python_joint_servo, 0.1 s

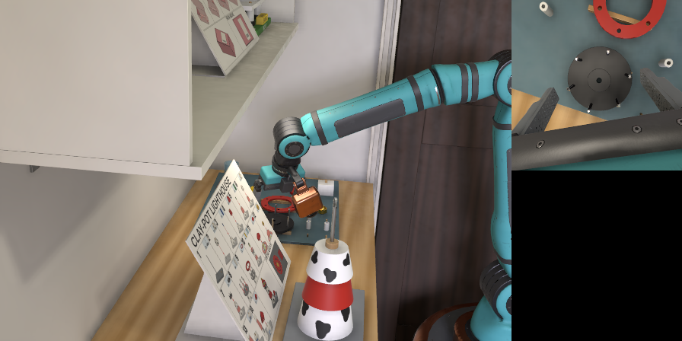R joints -33 5 107 -21 61 -105, 650 298 847, 29 -19 -94, -54 -84 0, 110. Camera -151 1630 1557, 51 -78 -37, -83 -56 3
arm.servo_j([-0.576, 0.091, 1.874, -0.372, 1.059, -1.826])
arm.gripper.move(0.110)

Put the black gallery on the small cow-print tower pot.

arm.servo_j([-0.577, 0.092, 1.879, -0.374, 1.053, -1.822])
